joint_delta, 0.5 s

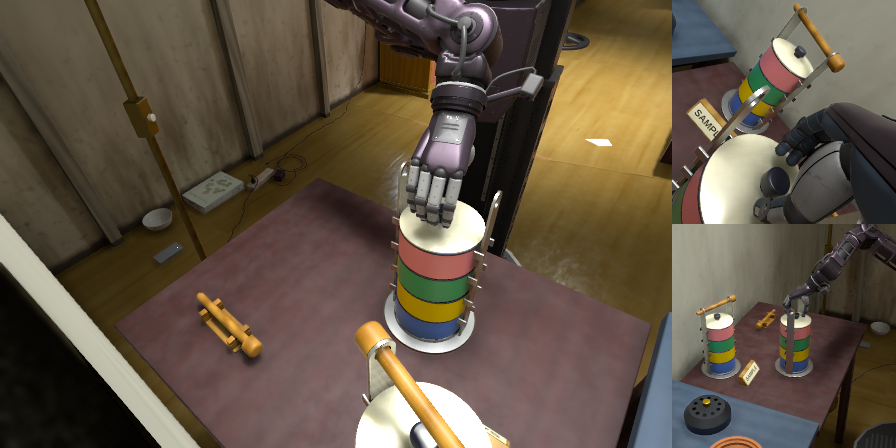R joints 122 6 -110 92 81 -64 83, 527 106 238, 5 3 -100, 99 15 6, 40, tips 12 13 104, 18 66 105, 3 65 105, -10 66 102, -23 67 92. Torso joints 533. Base. Camera 915 219 564, -59 -45 -67, -55 83 -7

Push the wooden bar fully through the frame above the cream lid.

R589526546624555446573501t500499500i499501500m500501500r500501500l500502500 B500500500
